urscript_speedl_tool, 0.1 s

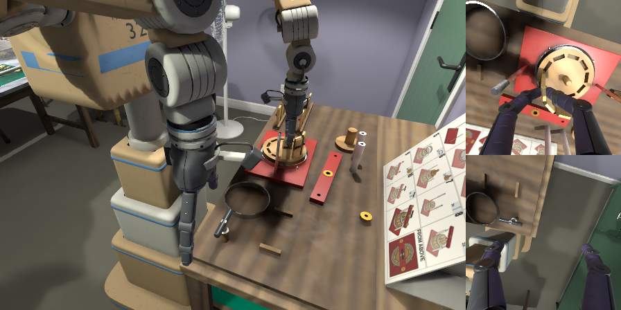R -49 344 293, 0 100 1, -19 1 -98, 126, tips 0 -75 146, 0 74 147. L 161 452 666, 0 100 -2, 8 2 100, 2, tips 0 10 145, 0 -9 146. Base. Camera 1394, 0 61 79, 100 0 0

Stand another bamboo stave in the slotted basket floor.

speedl(in_tool([0.000, 0.000, 0.000, 0.00, 0.00, 0.00]), a=5) # right
rq_move(0) # right
set_thumb([0.000, 0.000, 0.000]) # right
set_index([0.000, 0.000, 0.000]) # right
speedl(in_tool([0.003, 0.000, 0.022, 0.00, 0.00, 0.00]), a=5) # left
rq_move(254) # left
set_thumb([0.000, 0.000, 0.000]) # left
set_index([0.000, 0.000, 0.000]) # left
set_base([0.000, 0.000, 0.00])
